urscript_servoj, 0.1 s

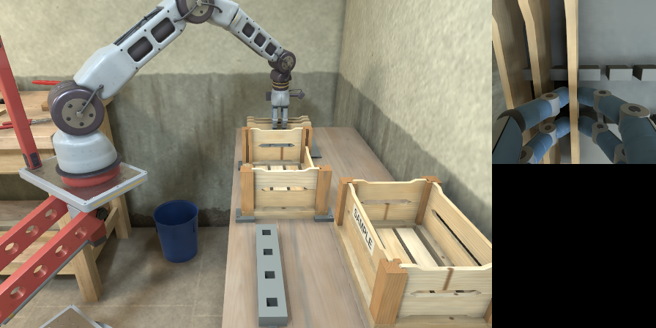R joints 24 50 77 7 50 118, 934 -261 49, 9 6 -99, -82 -56 -11, 3, tips 18 -10 146, 18 10 146, -18 10 147, -18 -10 146. Torso joints 377. Base. Camera -168 -869 522, 73 51 -46, 57 -82 -1
servoj([0.4199, 0.8741, 1.3356, 0.1177, 0.8792, 2.0512])
rq_move(248)
set_thumb([0.018, -0.010, 0.146])
set_index([0.018, 0.010, 0.146])
set_middle([-0.018, 0.010, 0.147])
set_ring([-0.018, -0.010, 0.146])
set_torso([0.377])
set_base([0.000, 0.000, 0.0000])

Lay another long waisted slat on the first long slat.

servoj([0.4200, 0.8532, 1.3299, 0.1155, 0.9052, 2.0550])
rq_move(255)
set_thumb([0.018, 0.002, 0.141])
set_index([0.018, -0.005, 0.139])
set_middle([-0.018, -0.008, 0.138])
set_ring([-0.018, 0.007, 0.138])
set_base([0.000, 0.000, -0.0002])
